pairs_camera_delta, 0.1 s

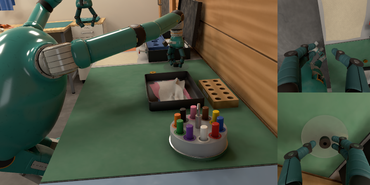R 200 -154 1336, 6 91 41, -52 -32 79, 41, tips 0 -30 145, 12 29 147, -12 29 147. L -288 -382 1417, 7 91 41, 98 0 -18, 42, tips 0 30 146, 12 -29 147, -12 -29 146. Base. Camera 433, -7 -91 -40

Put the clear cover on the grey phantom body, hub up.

R: position x=+0 y=-1 z=+0 grip=-9 thumb thumb_x=+0 thumb_y=+5 thumb_z=+0 index index_x=+0 index_y=-4 index_z=+0 middle middle_x=+0 middle_y=-5 middle_z=+0 | L: position x=+0 y=+0 z=+0 grip=+1 thumb thumb_x=+0 thumb_y=+0 thumb_z=+0 index index_x=+0 index_y=+0 index_z=+0 | base forward=+0 left=+0 turn_left=+0.0
